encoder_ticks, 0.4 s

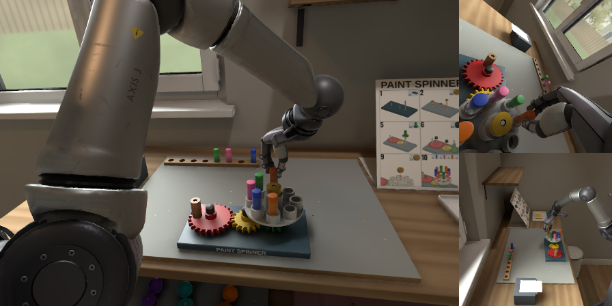R joints 151 15 -71 105 -110 68 58, 326 -476 143, 2 0 -100, 97 23 2, 12, tips 13 26 105, 20 51 105, 6 50 105, -8 35 49. Torso joints 694. Base. Camera -146 -245 435, 87 -25 -43, -30 -95 -6
3762,2224,1244,3248,791,2822,2710,12,13,26,105,20,51,105,6,50,105,-8,35,49,694,0,0,2048

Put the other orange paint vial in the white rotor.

3759,2230,1248,3251,797,2816,2700,0,13,32,103,20,48,104,5,47,104,-8,35,49,694,0,0,2048
